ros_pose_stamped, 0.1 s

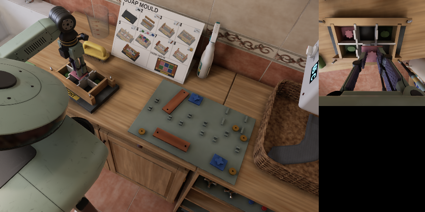R 492 275 135, 0 -1 -100, -3 -100 1, 28. Base. Camera 71 -371 911, 50 27 -82, 56 -82 7
pose: {position: {x: 0.4922, y: 0.2747, z: 0.1348}, orientation: {x: 1.000, y: -0.016, z: -0.001, w: 0.004}}
gripper: {position: 0.0282}
base: {forward: 0.0000, left: 0.0000, turn_left: 0.000}

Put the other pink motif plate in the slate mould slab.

pose: {position: {x: 0.4851, y: 0.2915, z: 0.1258}, orientation: {x: 1.000, y: -0.021, z: 0.000, w: -0.002}}
gripper: {position: 0.0003}
